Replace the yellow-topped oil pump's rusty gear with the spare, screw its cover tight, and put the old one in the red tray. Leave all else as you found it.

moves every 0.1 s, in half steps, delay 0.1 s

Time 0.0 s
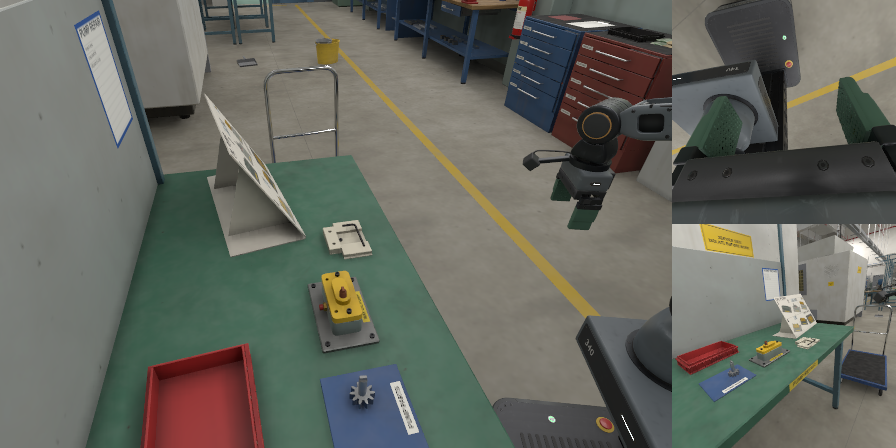C536 R620618419500600499512501599094e669548354

hold
B504500496
B515500484
B529499468
B543498453
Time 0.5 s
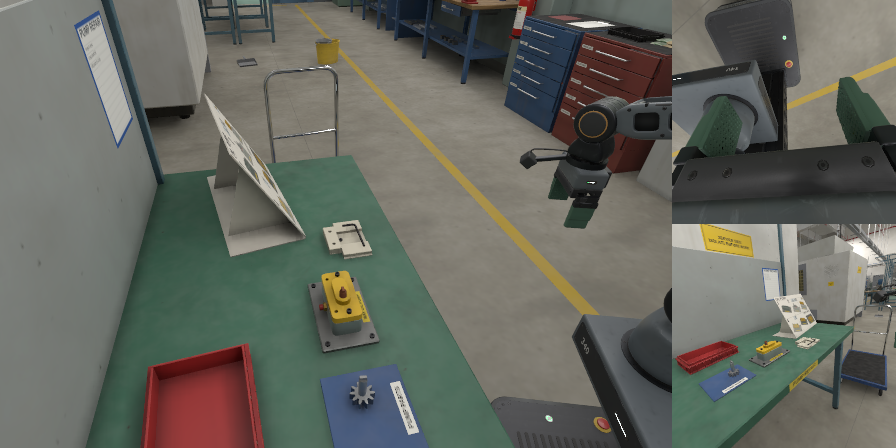C536 R617618421500600500515500599094e667548354

B552497445
R501500502 B558497440
B558497440
B556497442
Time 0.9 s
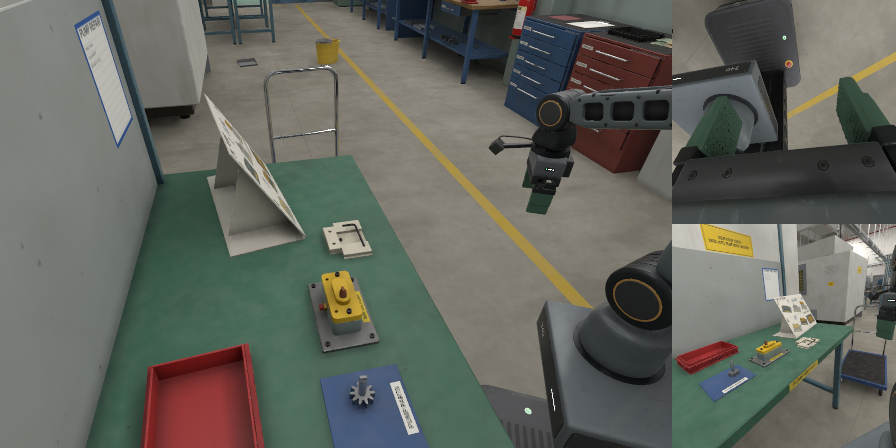C536 R605618435500600499531501595094e645548360

B550497448
B540498459
B525499475
B510500492
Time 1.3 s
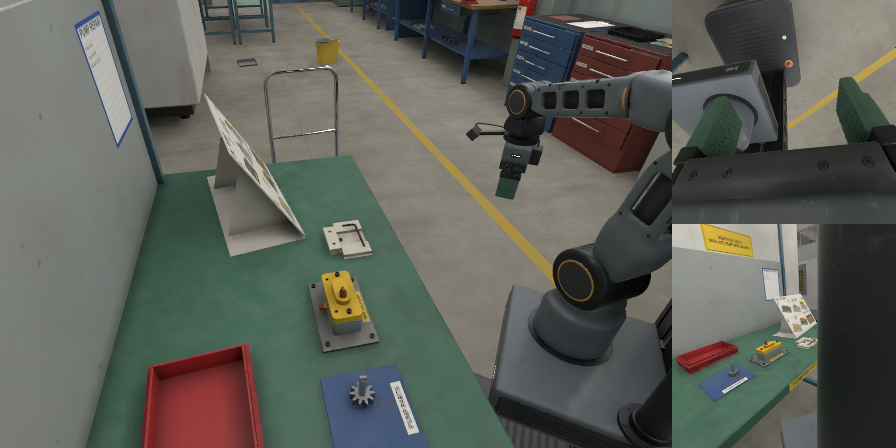C536 R597619448500600499545501589094e623548369

R501500497
hold
hold
hold
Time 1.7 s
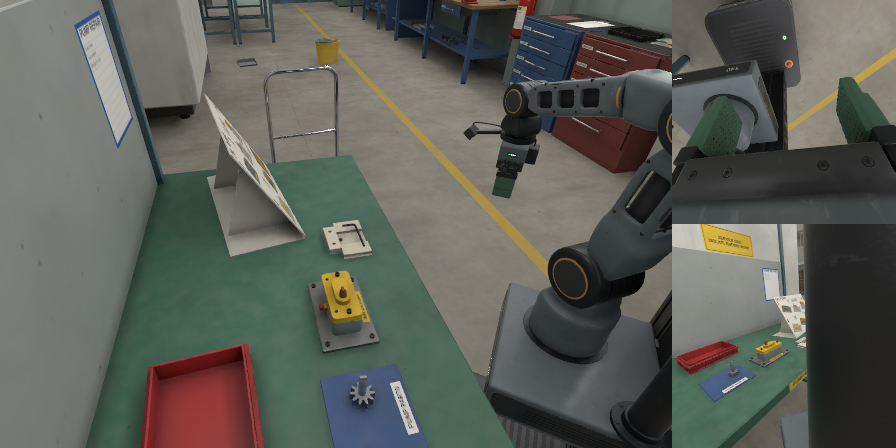C536 R596619449500600499545501589094e621548370

hold
R474502500492508498460 B500500500
R442504499483516496460
R413508501476524492460
R396508497472530489500
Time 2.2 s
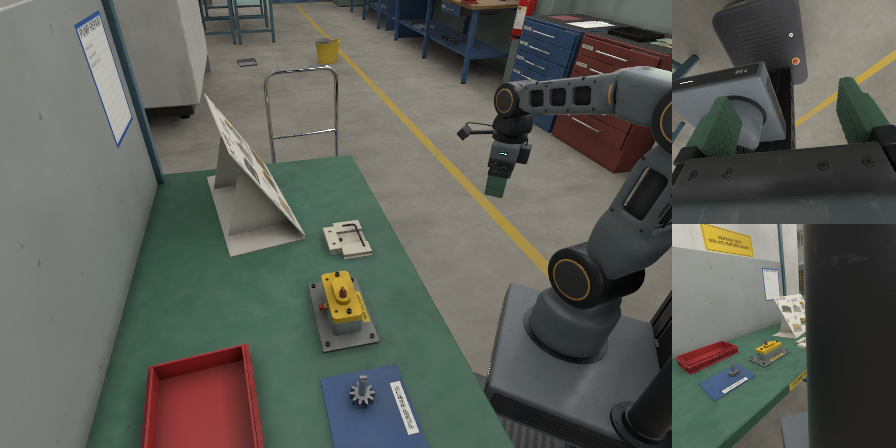C536 R591619448501600493550505586094e620548375

R385510497469534489460
R380512498468534487463
R379516499468534483500
R377520497469534482500
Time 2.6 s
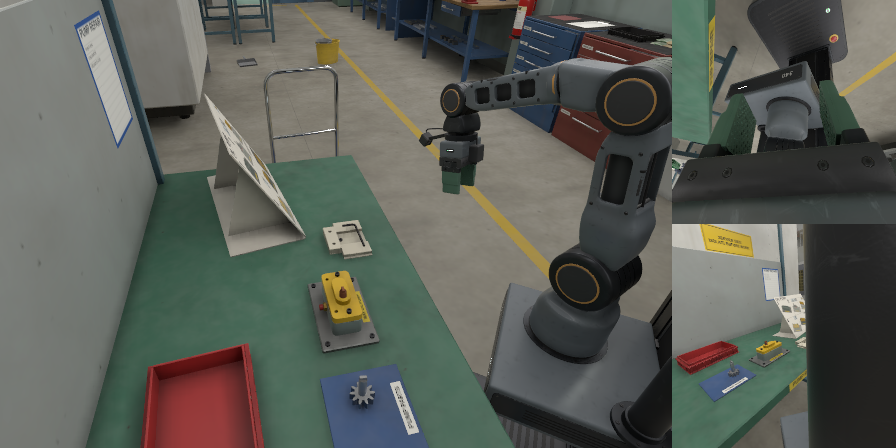C536 R567621448507596471570516570059e609548395

R377526497471534480500
R381532499474534478500
R382538501475532476500
R386538499478530476500
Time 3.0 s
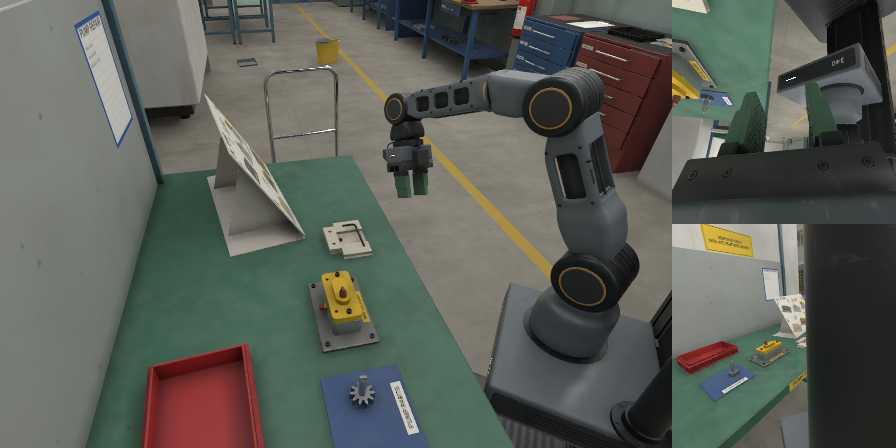C536 R541626448512586450587515546040e590558413

R395538498479528478500
R410532500483524480500
R432524501487518482500
R454518498491512489500
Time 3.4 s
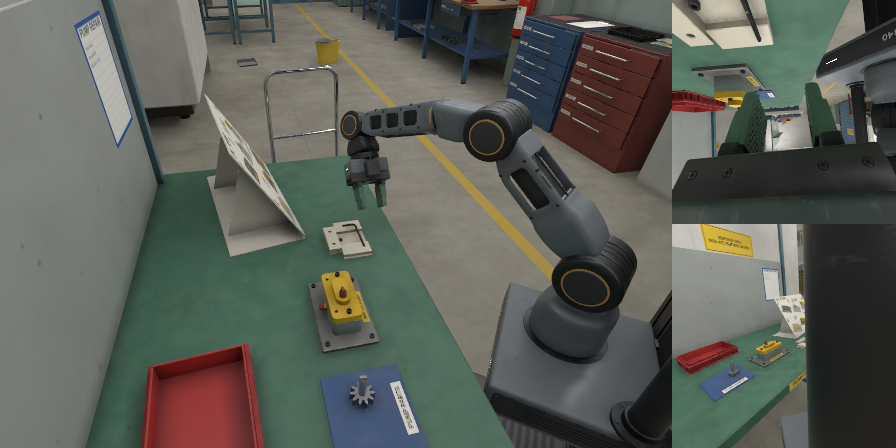C536 R519634448514574435596504526040e572576425

R478508499495506496500
hold
hold
hold
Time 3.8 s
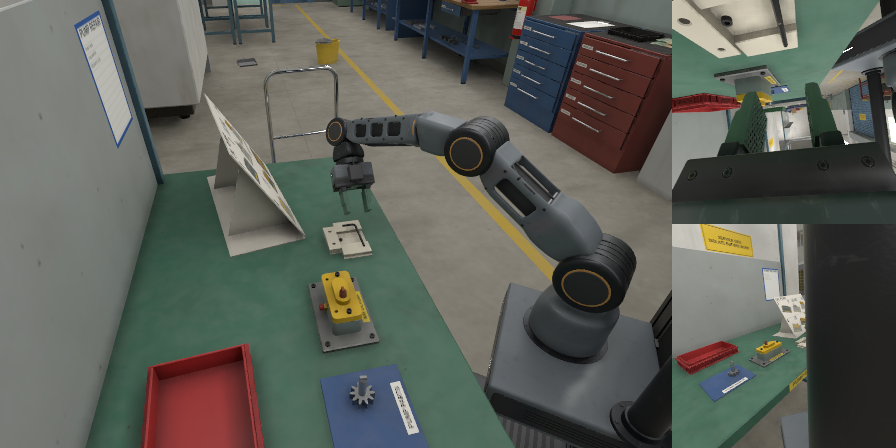C536 R513636448515571431598500521040e567583427

hold
R502522503500500500484
R504546507
R506562506500502500500
R506566506
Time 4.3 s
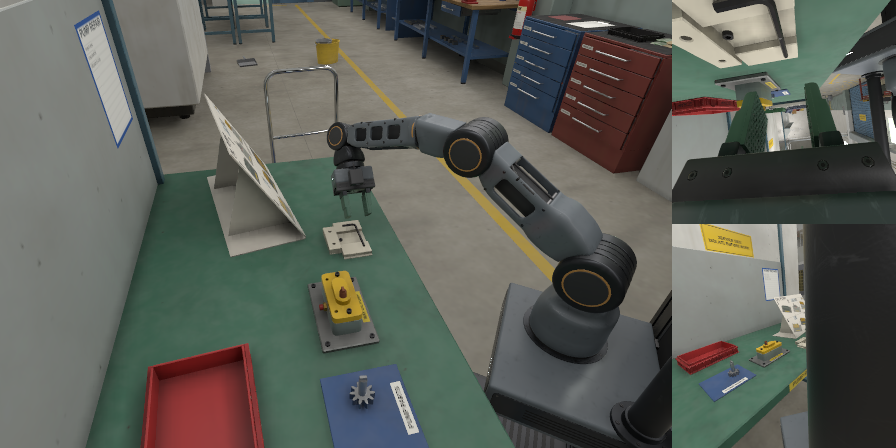C536 R513641449515571431598500521035e567585428

R505556504
R501542502
R500520500
hold
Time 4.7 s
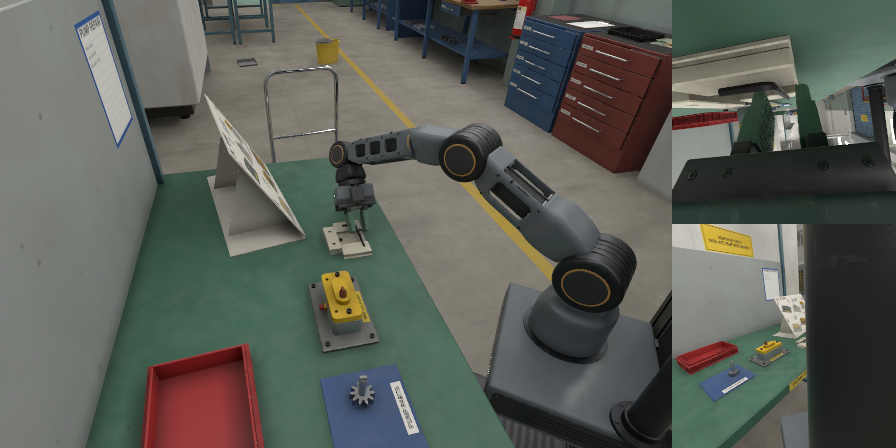C536 R514653449514570431598500520024e566588430

R500500500
R500500500500500500476
hold
hold
hold
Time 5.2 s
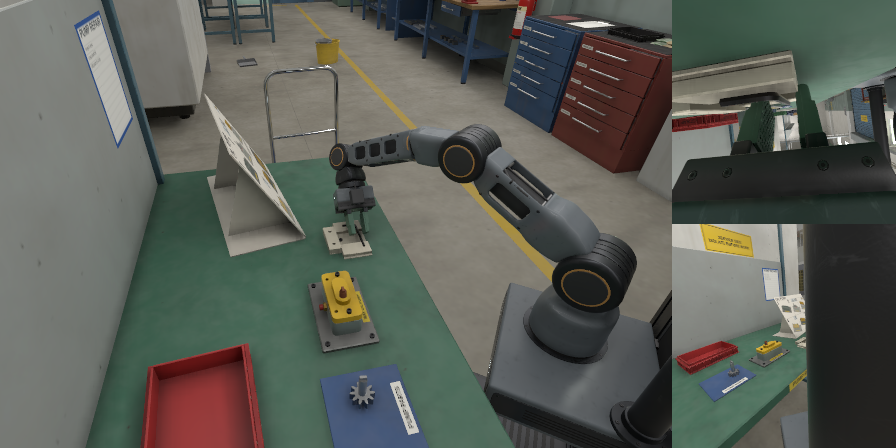C536 R514653449514571431598500520022e565589430

hold
hold
hold
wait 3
R497476502507498503500
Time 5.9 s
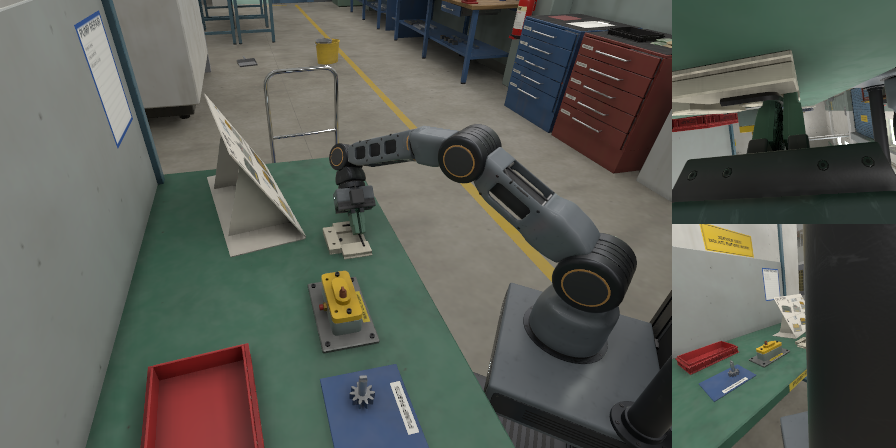C536 R514653449514571431598500520005e565589430

R492454503515498509500
R486452504531494518500
R479462508548490527500
R472466508559486529500
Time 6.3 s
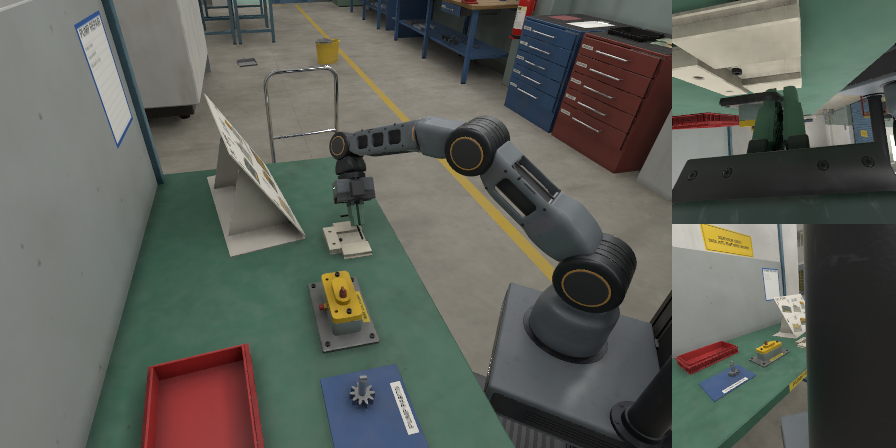C536 R512646450510579440597504523005e568581426

R471468507564486530500
R473474503564484530500
R475474502565484528500
R476478499567484524500
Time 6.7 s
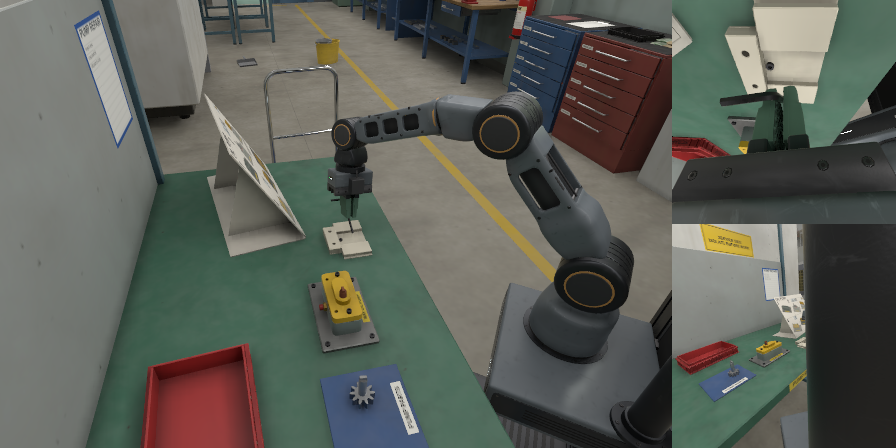C536 R506640451495598482592512537005e575566413

R475484497568484521500
R475490497567484519500
R473494498566484518500
R472504497561486514500
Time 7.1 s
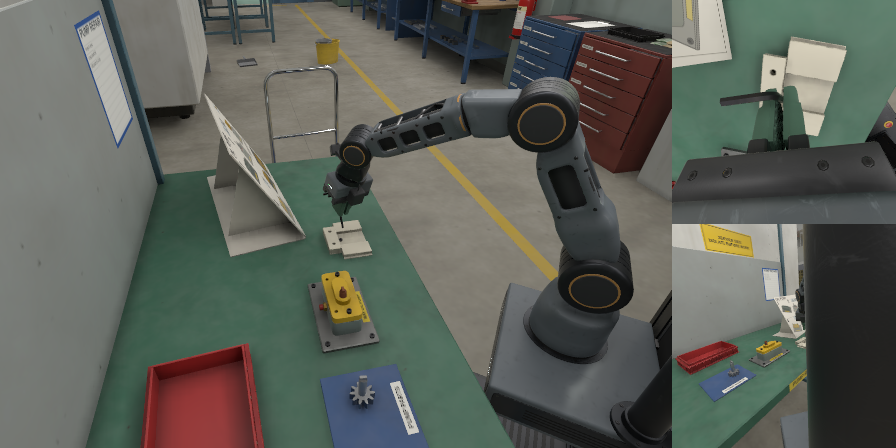C536 R501637451478593529585503553005e582558401

R472512497551488510500
R476514499538492507500
R484510501525496506500
R492506503514498503500
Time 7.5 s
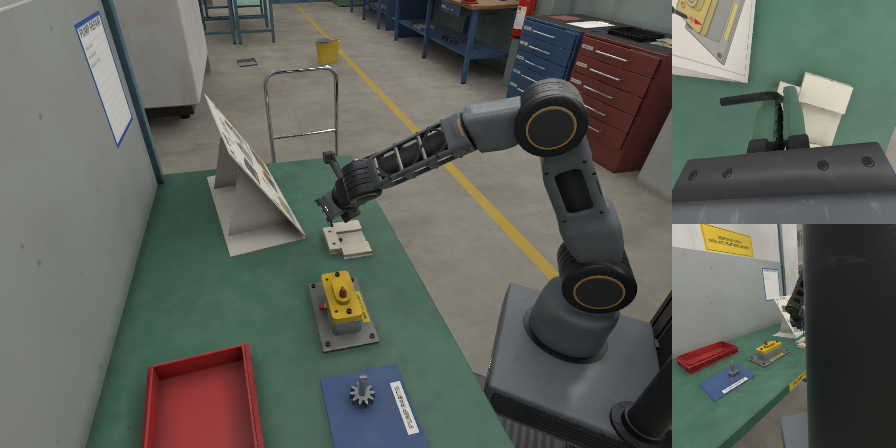C536 R495638451468574559580488559005e580557397

hold
hold
hold
R502510499
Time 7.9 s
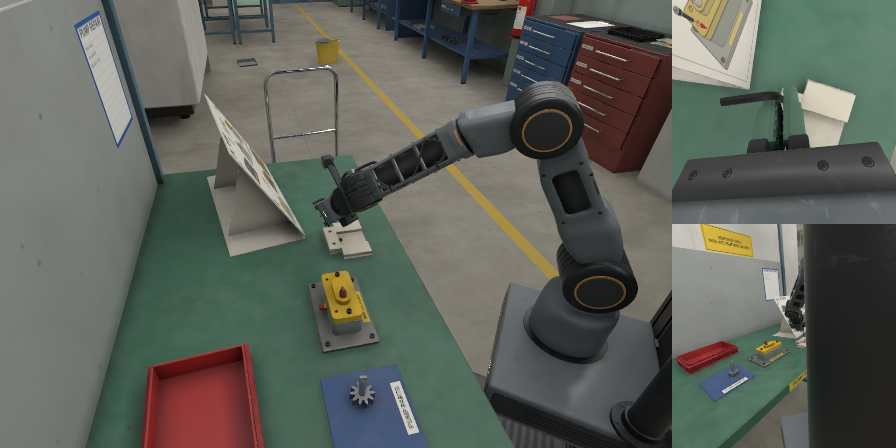C536 R494639451466570563580486559005e579558397

R503520498
R502526499
R501524502
R501520502
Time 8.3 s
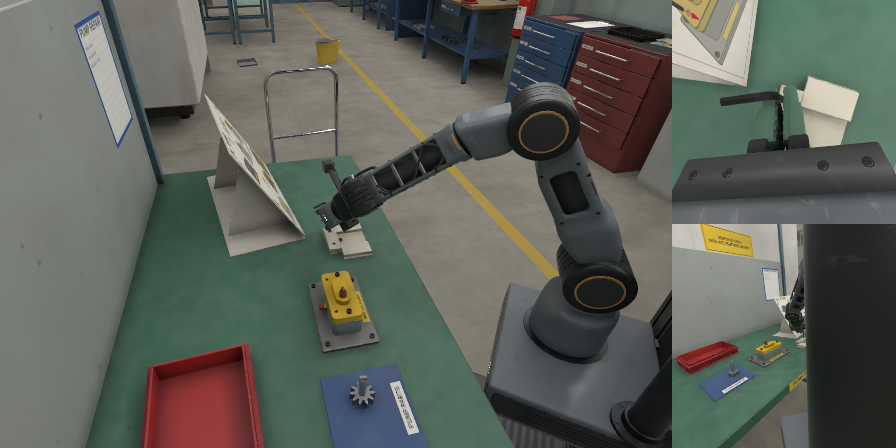C536 R495643451466570563580486559005e578559397

R503516501
R503510501
R500504500
hold
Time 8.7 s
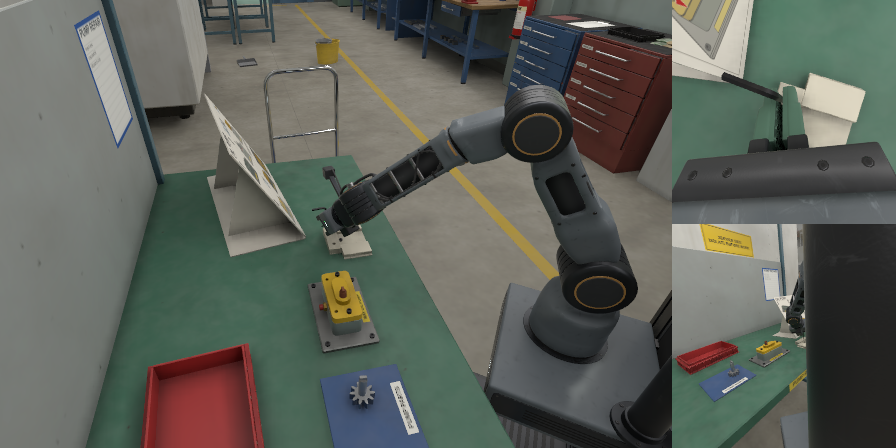C536 R495646451466570563580486559004e576560398

hold
R500500500500500500520
hold
hold
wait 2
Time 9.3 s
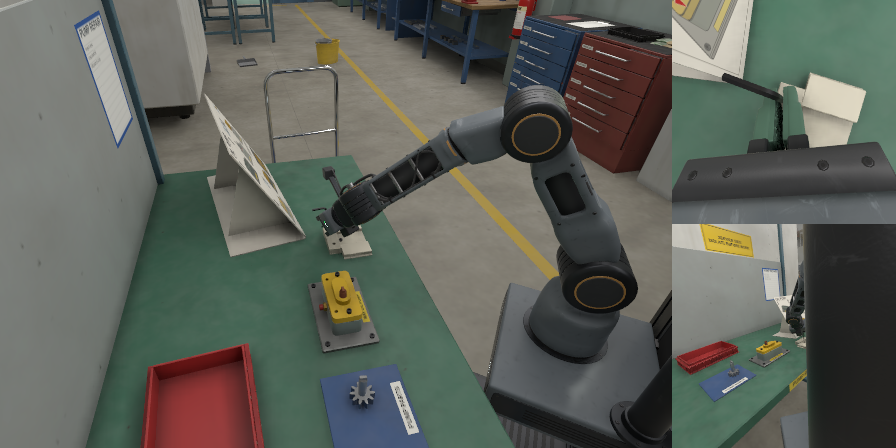C536 R495646451466570563580486559008e576560398

hold
hold
hold
R510480482
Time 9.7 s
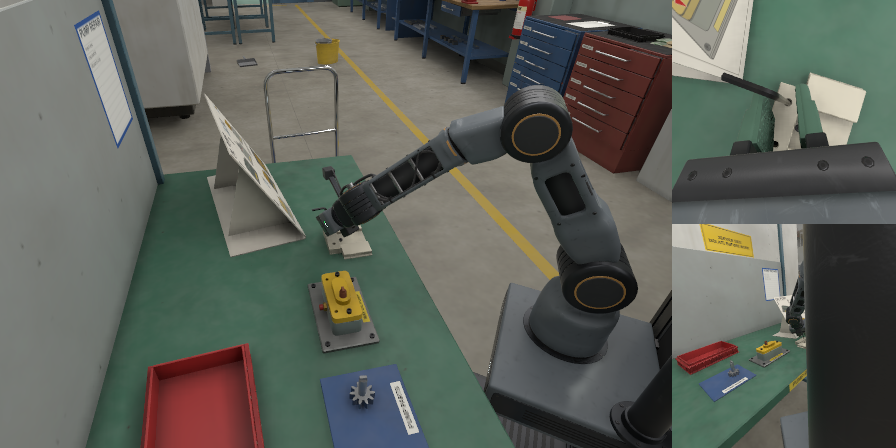C536 R495646451466570563580486559024e576560398

R519460467500498496500
R515452472499484479500
R504458488497470462500
R496462498493462452500
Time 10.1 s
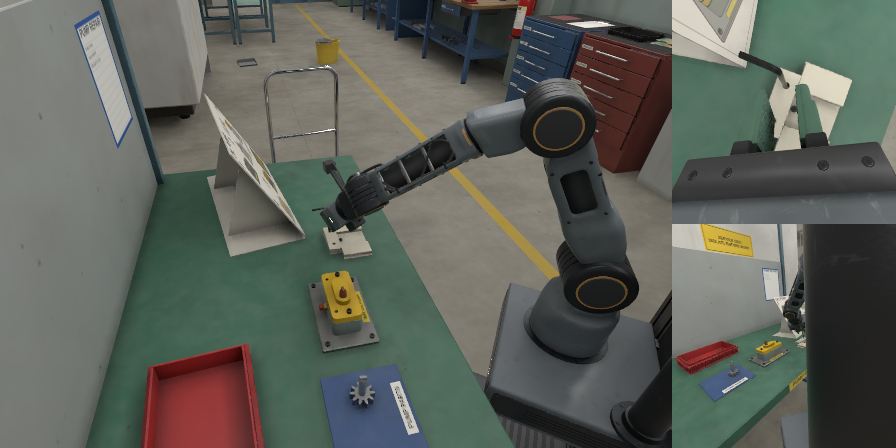C536 R498638446469574560573478565024e581556395

R492468503491456449500
R490476506488450448500
R490482511485442446500
R489486512483432442500
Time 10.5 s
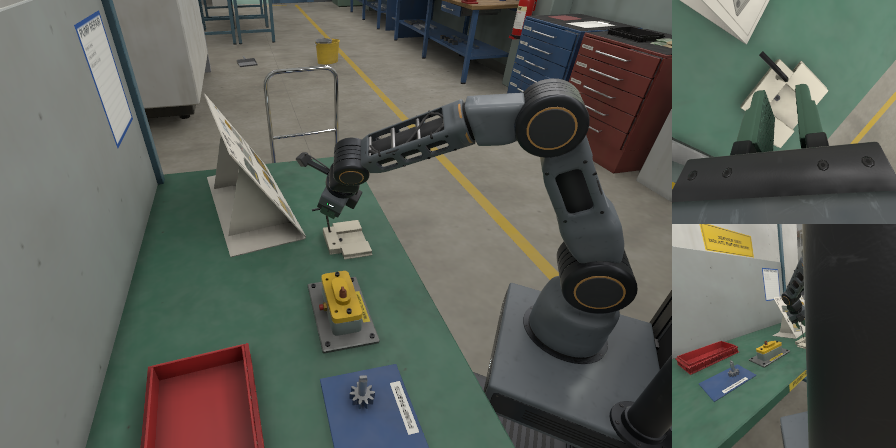C536 R496632447481587545535463586024e581557396

R488494510476426444500
R488502510474422448500
R489506509472428456500
R493506507473436465500
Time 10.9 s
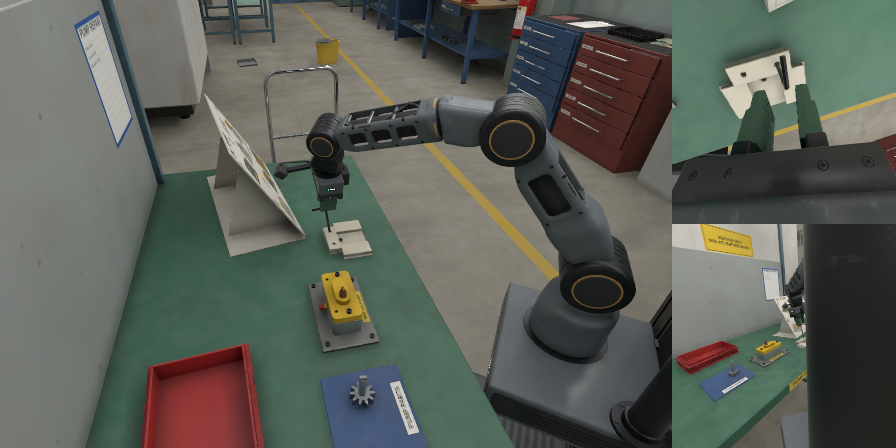C536 R494631449500598522472479594024e571565403

R496504505478452476500
R498502504483466485500
R497502502490482492500
hold
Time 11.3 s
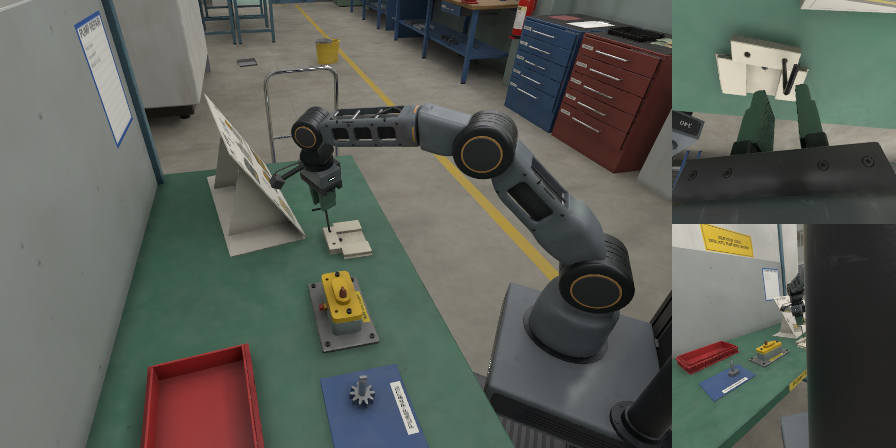C536 R492631450511599508441500581024e564574409

hold
hold
R501504502503516501500
R501510502506534501500
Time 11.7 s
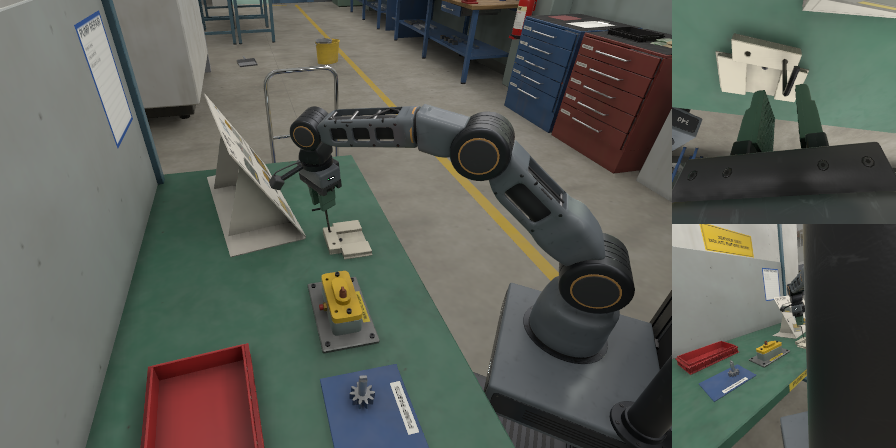C536 R492632450511599508442500581024e563575409

R501516502507550503500
R499522503507558503500
R503536505507550503500
R506548506506532501500
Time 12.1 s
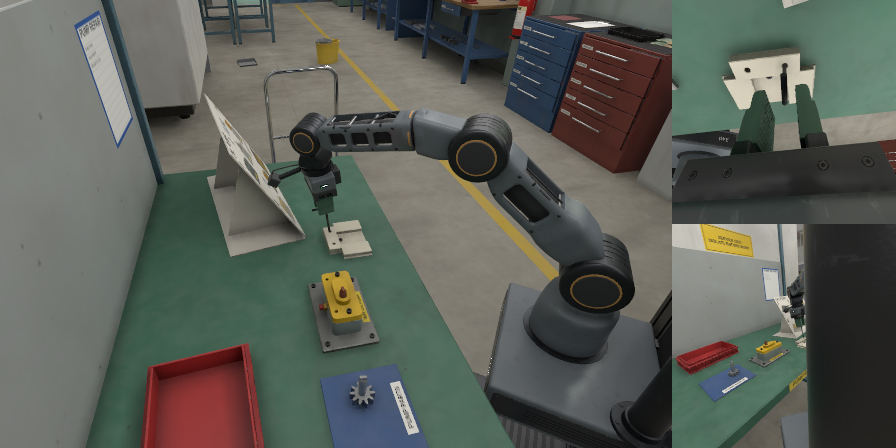C536 R492636451513599508475495597024e562576410

R506546506503514501500
R503536505500504500476
R503520501
R502506499
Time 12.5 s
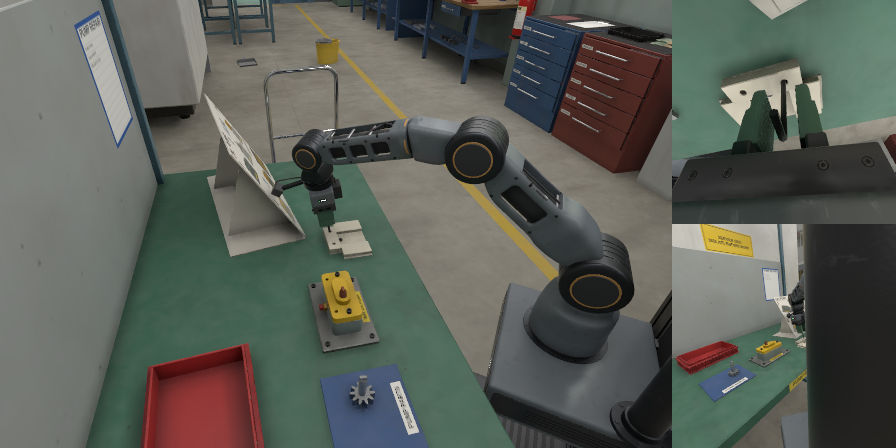C536 R494645452514599508486494599024e561577411

hold
hold
hold
hold
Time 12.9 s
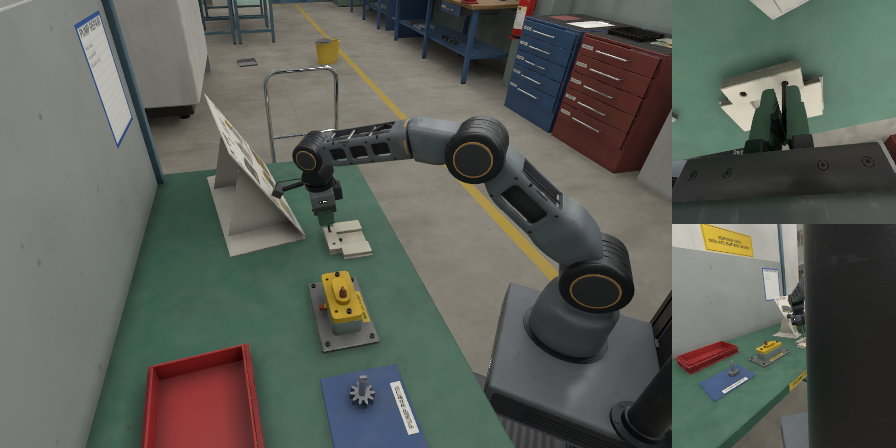C536 R494645451513599508485494599005e561577411

hold
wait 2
R497478499
R494456494500502500500
R497444481501516502500
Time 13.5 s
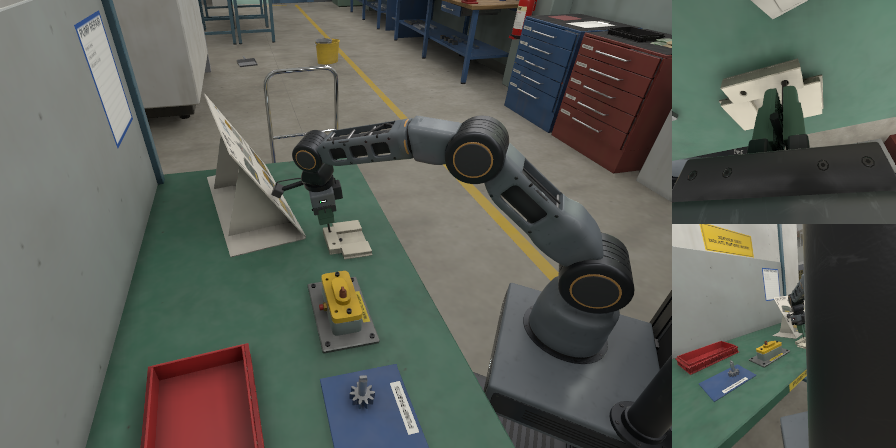C536 R493643451514599508485494599005e561577411

R504440465503534505500
R511434439505560508500
R518430416505582511500
R521438402505590511500
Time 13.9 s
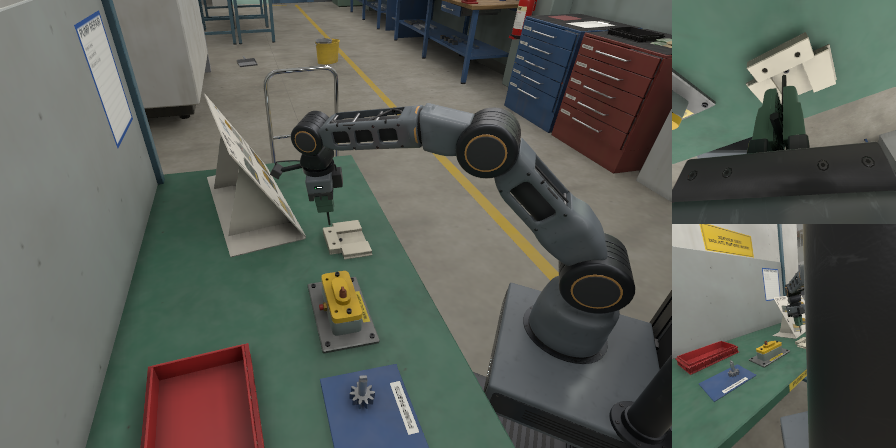C536 R494630444512599508512491599005e565571406

R521448395505590511500
R520468386502584511500
R518484379499578510500
R518496379500572507500
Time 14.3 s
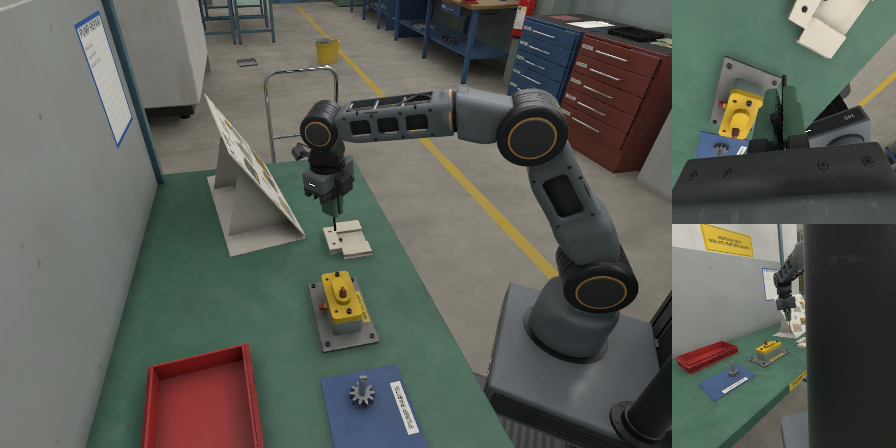C536 R498619421507600506570491571005e575560395

R517500378500570507500
R519500377498568508500
R518502382497568507500
R515510400497570507500
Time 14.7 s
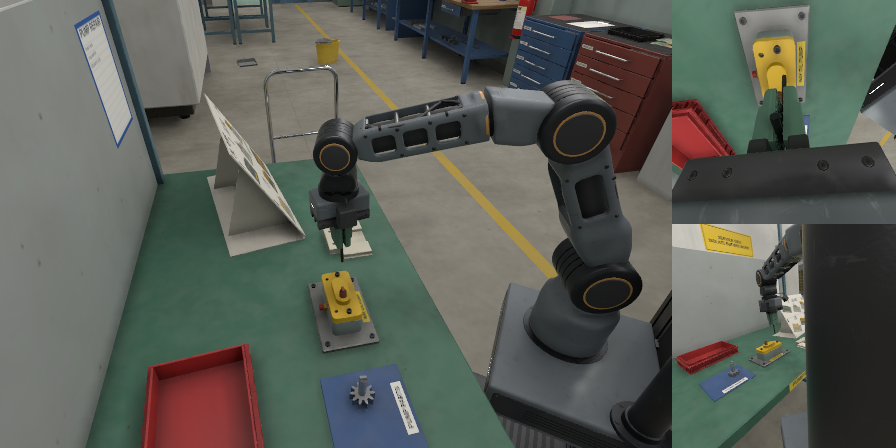C536 R502619395504600503597496526005e583555386

R513518423497568507500
R509522454496556505500
R504520476497542502500
R500514493498522501500
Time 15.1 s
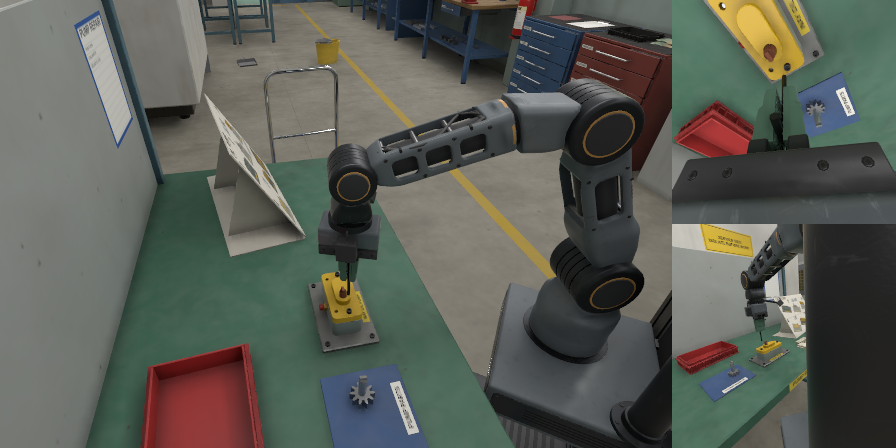C536 R505622378500600501597500478005e587553382

hold
hold
hold
R502512499
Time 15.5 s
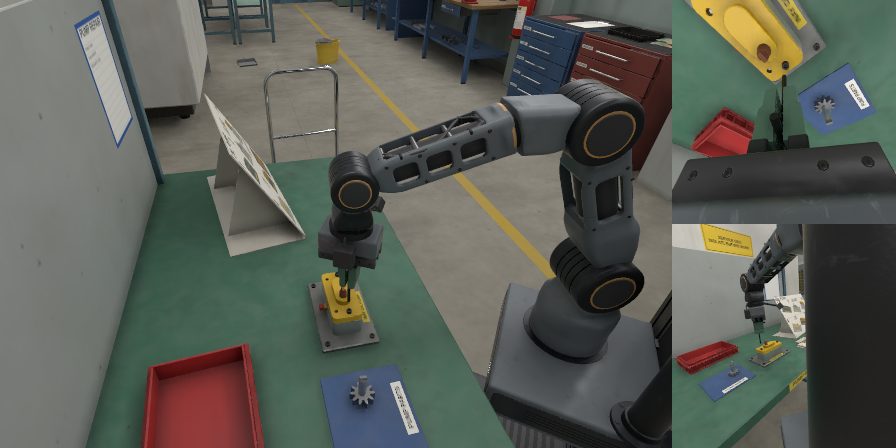C536 R505624377500600500595500468005e587553382

R503524501
R502528499
R500524500
R500520500
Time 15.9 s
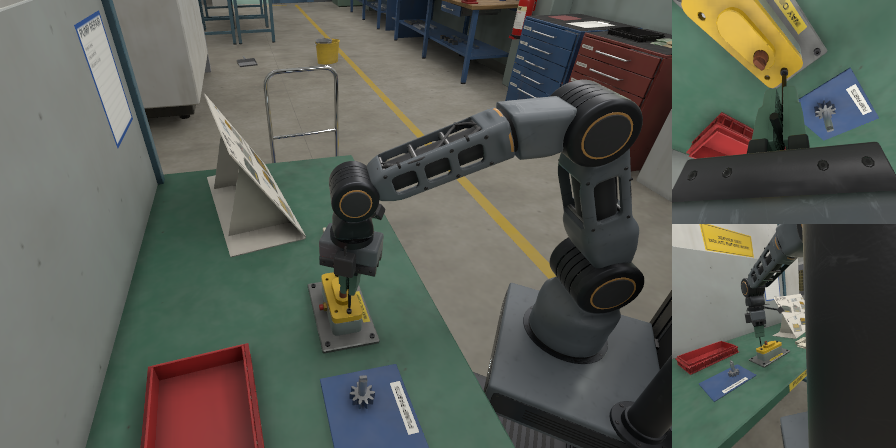C536 R505628377500600500595500468005e586553382

R500518500
hold
R500508500
hold
hold
